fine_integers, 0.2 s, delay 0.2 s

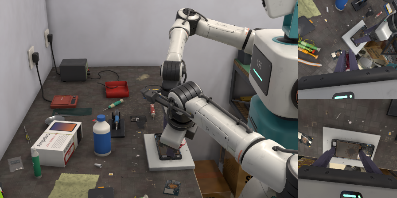R 399 -32 36, 0 2 -100, 14 -99 -2, 94. L 395 144 127, 7 -54 -84, -39 -79 47, 11. Base. Camera 432 973 646, 3 -91 -41, -100 -4 1
39936,-3234,3622,-31124,-2163,-32,9352,39507,14421,12704,25429,-4893,2369,1121,0,0,0

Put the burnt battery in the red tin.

39930,-3256,3450,-31129,-2167,-35,8252,39505,14426,12711,25429,-4892,2367,0,1,6,-4
